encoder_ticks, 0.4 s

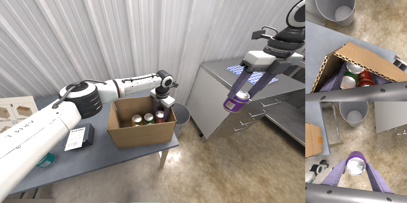R joints 101 62 -82 94 97 -107 34, 460 -360 1083, 0 0 -100, 0 -100 0, 65. L joints 80 -5 -93 52 83 -82 11, 527 -47 859, 0 0 -100, -73 -68 0, 65. Torso joints 392. Base. Head 0 46. Camera 151 0 1362, 70 0 -72, 0 -100 0
3195,2749,1118,3123,3148,829,2436,65,2958,1990,985,2641,2997,1115,2175,65,392,0,0,2048,2047,2568

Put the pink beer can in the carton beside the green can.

3196,2749,1118,3122,3149,828,2436,55,2958,1992,985,2644,2997,1115,2176,80,392,0,0,2048,2048,2568
